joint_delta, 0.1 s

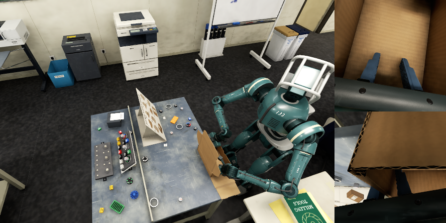R joints 49 23 -81 103 15 -92 72, 476 -82 798, 58 -17 -80, 0 98 -21, 20. L joints 40 37 -57 89 80 -66 125, 457 99 778, 0 -57 -82, -100 0 0, 40. Torso joints 388. Base. Camera 985 564 2009, -20 -65 -73, -96 28 1

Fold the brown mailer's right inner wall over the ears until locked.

R492496490471494509498495 L494494493486493505494499 T498 B500500500
